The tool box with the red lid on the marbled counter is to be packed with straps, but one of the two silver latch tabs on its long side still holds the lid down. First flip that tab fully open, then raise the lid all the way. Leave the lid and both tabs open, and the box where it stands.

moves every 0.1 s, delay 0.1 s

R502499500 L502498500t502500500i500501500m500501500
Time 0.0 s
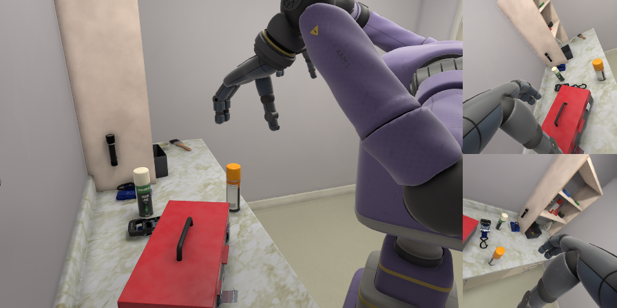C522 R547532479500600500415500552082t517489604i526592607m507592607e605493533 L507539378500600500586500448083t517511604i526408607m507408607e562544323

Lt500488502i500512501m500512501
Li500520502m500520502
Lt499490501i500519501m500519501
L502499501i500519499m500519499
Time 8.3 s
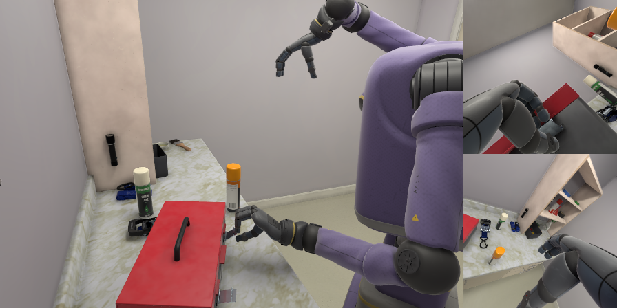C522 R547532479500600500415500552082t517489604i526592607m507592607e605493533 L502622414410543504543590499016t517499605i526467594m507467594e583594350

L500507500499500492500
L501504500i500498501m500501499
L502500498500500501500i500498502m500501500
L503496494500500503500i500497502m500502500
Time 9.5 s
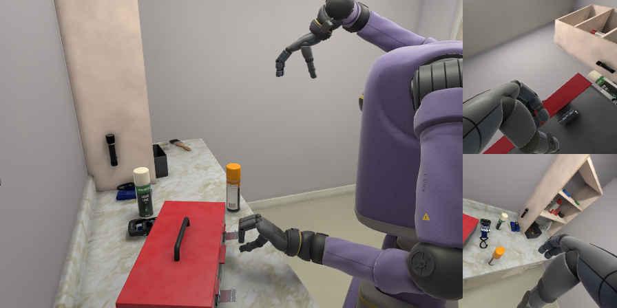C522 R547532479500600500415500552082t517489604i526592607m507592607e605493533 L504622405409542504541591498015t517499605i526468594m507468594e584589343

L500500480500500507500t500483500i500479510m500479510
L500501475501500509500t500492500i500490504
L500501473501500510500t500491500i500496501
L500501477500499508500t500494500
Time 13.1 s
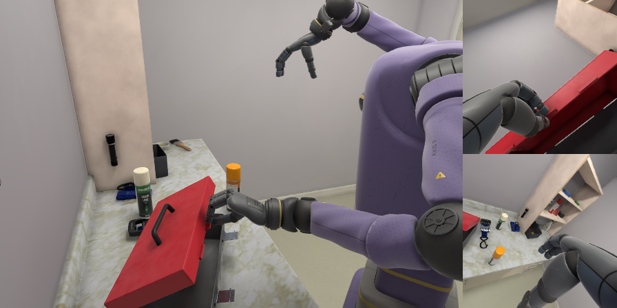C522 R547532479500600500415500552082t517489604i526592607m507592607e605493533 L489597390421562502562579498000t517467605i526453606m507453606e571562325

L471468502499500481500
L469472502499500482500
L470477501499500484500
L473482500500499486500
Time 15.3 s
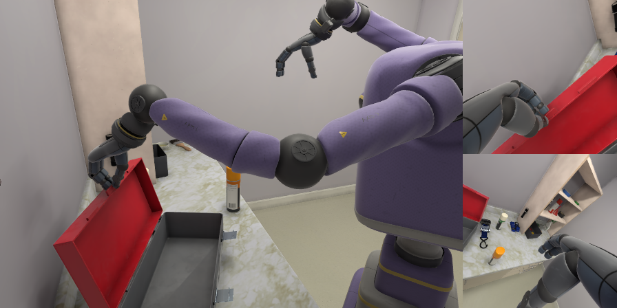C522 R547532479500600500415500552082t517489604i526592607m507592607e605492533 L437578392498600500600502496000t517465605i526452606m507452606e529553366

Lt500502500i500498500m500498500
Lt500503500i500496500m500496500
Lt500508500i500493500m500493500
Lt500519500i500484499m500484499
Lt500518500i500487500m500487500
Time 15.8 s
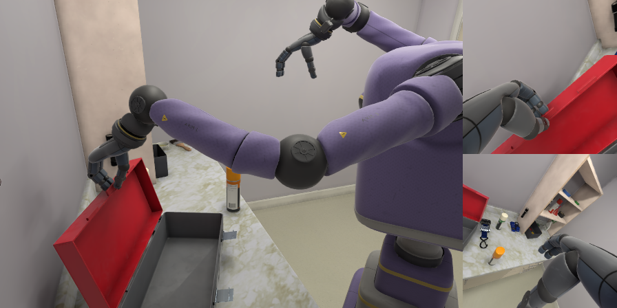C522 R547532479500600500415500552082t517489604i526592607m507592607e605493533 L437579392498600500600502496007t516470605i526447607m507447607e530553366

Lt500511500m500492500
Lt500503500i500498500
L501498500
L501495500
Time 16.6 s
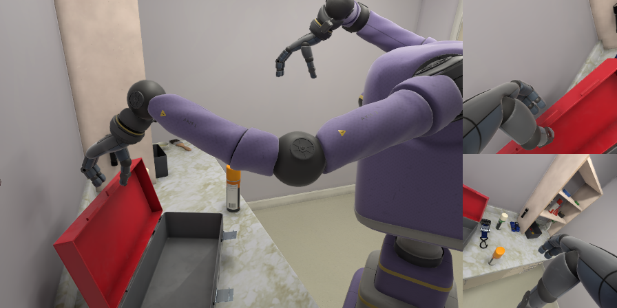C522 R547532479500600500415500552082t517489604i526592607m507592607e605492533 L437575392498600500600502496035t516485605i526435607m507435607e529552366

L528472499
L539477498
L543483497
L537488498
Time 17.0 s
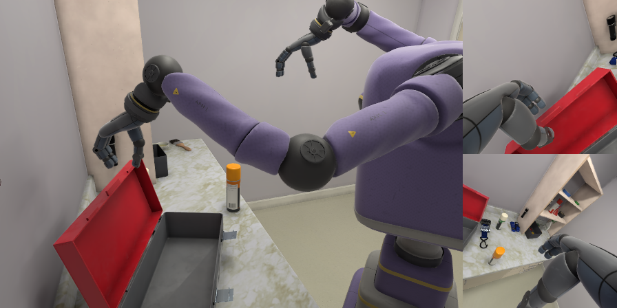C522 R547532479500600500415500552082t517489604i526592607m507592607e605492533 L447564391497600500600503496035t516485605i526435607m507435607e532551358

L520493500
hold
hold
L502499500
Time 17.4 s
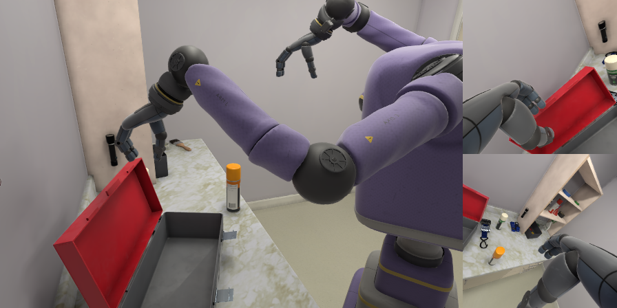C522 R547532479500600500415500552082t517489604i526592607m507592607e605492533 L456561391498600500600502496035t516485605i526435607m507435607e535552352

hold
hold
hold
hold
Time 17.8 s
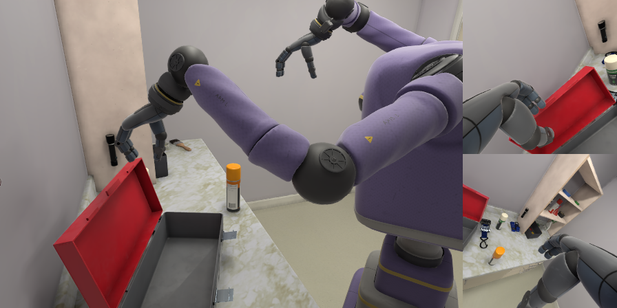C522 R547532479500600500415500552082t517489604i526592607m507592607e605492533 L456561391498600500600502496035t516485605i526435607m507435607e536552352

hold
hold
hold
hold
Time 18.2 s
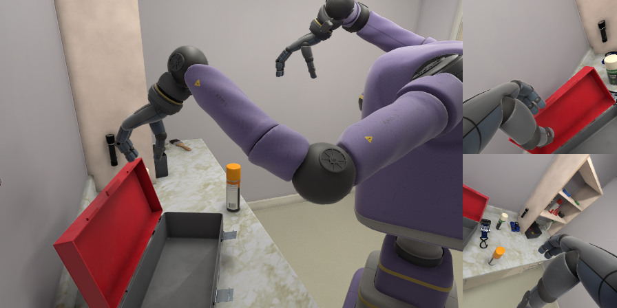C522 R547532479500600500415500552082t517489604i526592607m507592607e605492533 L456561391498600500600502496035t516485605i526435607m507435607e536552352

hold
hold
hold
hold
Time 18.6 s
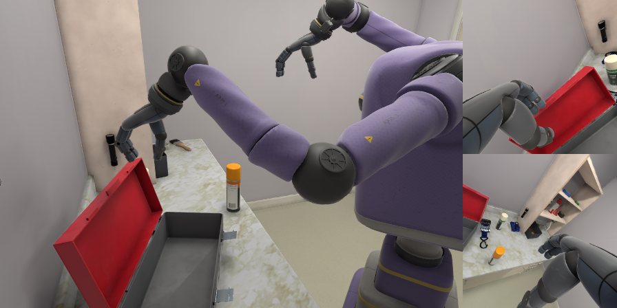C522 R547532479500600500415500552082t517489604i526592607m507592607e605492533 L456561391498600500600502496035t516485605i526435607m507435607e536552352

done
